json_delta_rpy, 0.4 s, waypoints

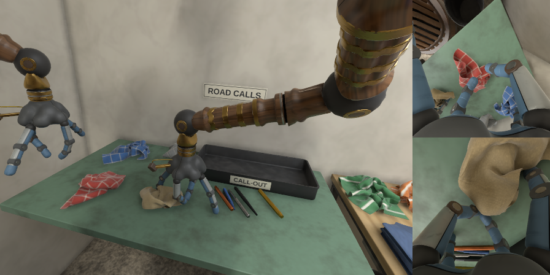R 524 5 14, 0 0 -100, 99 -17 0, 0, tips 0 -10 174, 115 0 177, 0 9 174, -116 0 177. L 427 437 158, 0 0 -100, -18 98 0, 29, tips 0 25 179, 146 0 157, 0 -24 179, -146 0 157. Base. Camera -42 -196 485, 90 22 -36, 26 -96 6

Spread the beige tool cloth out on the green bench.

{"right": {"position": {"x": -1.7, "y": 1.0, "z": 23.6}, "rotation": {"roll": 0.0, "pitch": -0.1, "yaw": 0.0}, "thumb": {"thumb_x": 0.0, "thumb_y": 2.1, "thumb_z": -0.9}, "index": {"index_x": -0.3, "index_y": -0.1, "index_z": 0.0}, "middle": {"middle_x": -0.1, "middle_y": -5.4, "middle_z": -3.0}, "ring": {"ring_x": 0.7, "ring_y": 0.0, "ring_z": 0.3}}, "left": {"position": {"x": 0.2, "y": 0.0, "z": -0.1}, "thumb": {"thumb_x": 0.0, "thumb_y": -0.4, "thumb_z": 0.3}, "index": {"index_x": 0.1, "index_y": 0.0, "index_z": -0.1}, "middle": {"middle_x": 0.0, "middle_y": -0.4, "middle_z": 0.2}, "ring": {"ring_x": -0.6, "ring_y": 0.0, "ring_z": -0.7}}, "base": {"forward": 0.0, "left": 0.1, "turn_left": 0.0}}
